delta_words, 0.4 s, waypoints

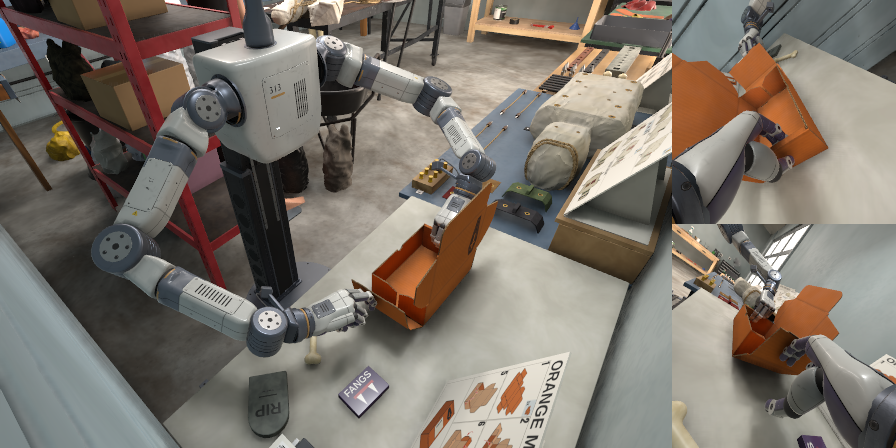R 9 702 507, 51 82 26, 73 -57 37, 63, tips 15 7 125, 24 85 126, 6 85 125, -10 40 67, -21 39 59. L 253 726 760, -5 100 -6, 64 7 77, 4, tips 15 -37 123, 23 -55 124, 7 -56 123, -10 -43 55, -22 -41 51. Base. Camera 1555, -3 65 76, 100 5 0

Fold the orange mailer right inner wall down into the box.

R right 60 up 30 away 50 tipnear 2 ccw 13 tipleft 3 close 25t501520498i500490499m500490498r500500497l500500498 L down 12 away 2 tipaway 1 tipleft 1 close 4t503473488i498511496m499510495r500500502l500500500 B500501500
